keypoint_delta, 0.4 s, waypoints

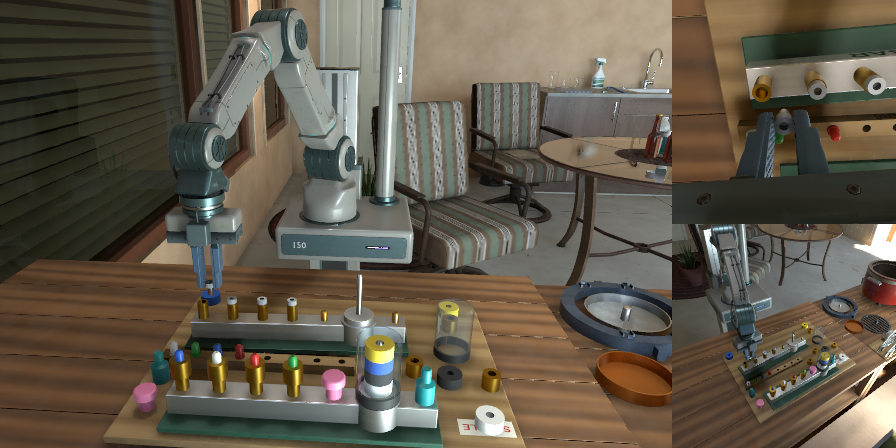R -210 375 749, 0 100 -1, 100 0 -4, 15. Base. Camera 1308, 0 34 94, 100 0 0

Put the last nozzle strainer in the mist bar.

R481512513505501501496501500 B500500500
